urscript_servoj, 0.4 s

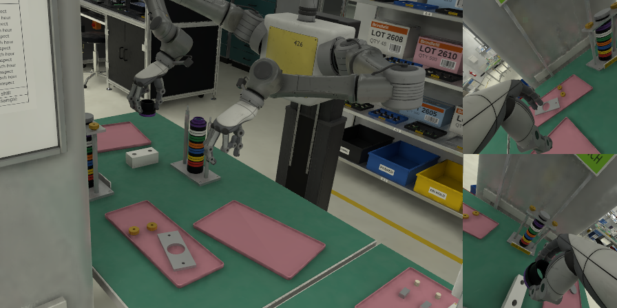R joints 105 61 -101 110 -113 66 -88, 612 -175 213, 0 0 -100, 98 -21 0, 46, tips 13 18 134, 26 80 135, 7 82 135, -11 46 60. L joints 74 70 -74 120 55 -66 71, 668 235 222, 0 0 -100, -100 8 0, 65, tips 12 -10 134, 26 -91 135, 7 -92 135, -11 -44 71. Torso joints 712. Base. Camera 1483 1000 755, -67 -61 -43, -70 71 9
servoj([1.8272, 1.0650, -1.7709, 1.9263, -1.9776, 1.1434, -1.5422]) # right
rq_move(141) # right
set_thumb([0.013, 0.018, 0.134]) # right
set_index([0.026, 0.080, 0.135]) # right
set_middle([0.007, 0.082, 0.135]) # right
set_ring([-0.011, 0.046, 0.060]) # right
servoj([1.2942, 1.2157, -1.2968, 2.0875, 0.9634, -1.1515, 1.2362]) # left
rq_move(95) # left
set_thumb([0.012, -0.010, 0.134]) # left
set_index([0.026, -0.091, 0.135]) # left
set_middle([0.007, -0.092, 0.135]) # left
set_ring([-0.011, -0.044, 0.071]) # left
set_torso([0.712])
set_base([0.000, 0.000, 0.0000])

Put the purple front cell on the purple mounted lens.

servoj([1.9405, 0.9346, -1.7028, 1.9788, -1.8713, 1.2445, -1.4578]) # right
rq_move(178) # right
set_thumb([0.013, 0.034, 0.132]) # right
set_index([0.025, 0.074, 0.134]) # right
set_middle([0.006, 0.073, 0.133]) # right
set_ring([-0.011, 0.045, 0.061]) # right
servoj([1.2919, 1.2176, -1.2957, 2.0803, 0.9600, -1.1468, 1.2301]) # left
rq_move(96) # left
set_thumb([0.012, -0.011, 0.134]) # left
set_ring([-0.011, -0.044, 0.072]) # left
set_base([0.000, 0.000, 0.0004])
